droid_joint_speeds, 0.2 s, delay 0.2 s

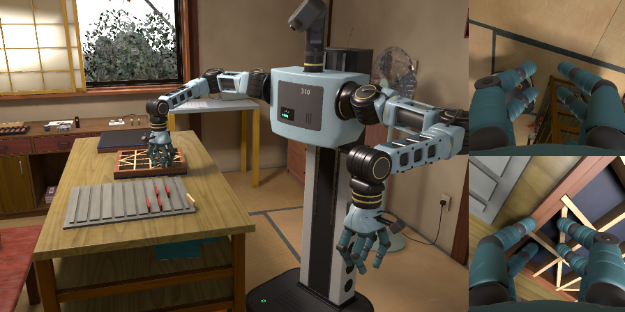R joints 102 95 -116 105 88 -77 83, 370 -476 47, -1 4 -100, 29 -96 -4, 23, tips 19 -20 131, 19 20 130, -19 19 130, -19 -20 131. L joints 54 84 -59 97 -97 86 4, 424 484 88, 0 5 -100, 99 -15 0, 24, tips 19 20 131, 19 -20 131, -19 -20 130, -19 21 131. Torso joints 621. Base. Camera 1133 915 587, -60 -74 -31, -77 63 0

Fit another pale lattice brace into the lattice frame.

[0.02, 0.03, 0.06, 0.05, 0.00, -0.08, 0.02, 0.78, 0.000, 0.000, 0.000, 0.000, 0.000, 0.000, 0.000, 0.000, 0.000, 0.000, 0.000, 0.000, -0.01, 0.02, 0.00, 0.01, 0.01, -0.01, 0.00, 0.78, 0.000, 0.000, 0.000, 0.000, 0.000, 0.000, 0.000, 0.000, 0.000, 0.000, 0.000, 0.000, 0.001, 0.000, 0.000, 0.00]
